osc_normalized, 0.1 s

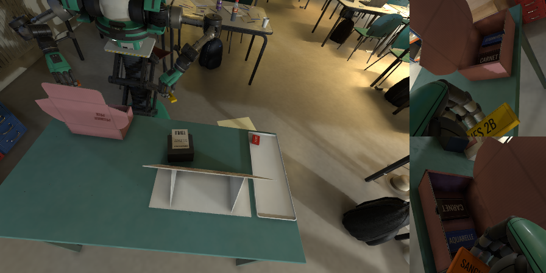R 472 -110 947, 1 0 -100, 72 69 1, 35, tips 15 18 124, 21 68 126, 4 68 125, -12 67 121, -27 64 110. L 441 337 953, 0 0 -100, -58 82 0, 25, tips 15 -26 124, 21 -66 126, 4 -65 125, -12 -64 122, -27 -62 109. Base. Camera 1168 502 1557, -62 5 -78, -8 99 13

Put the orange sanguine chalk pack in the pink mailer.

[0.000, 0.000, 0.000, 0.000, 0.000, 0.000, 0.59, 0.000, 0.000, 0.000, 0.000, 0.000, 0.000, 0.000, 0.000, 0.000, 0.000, 0.000, 0.000, 0.000, 0.000, 0.000, 0.000, 0.000, 0.000, 0.000, 0.000, 0.000, 0.79, 0.000, 0.000, 0.000, 0.000, 0.000, 0.000, 0.000, 0.000, 0.000, 0.000, 0.000, 0.000, 0.000, 0.000, 0.000, 0.000, 0.000, 0.000]
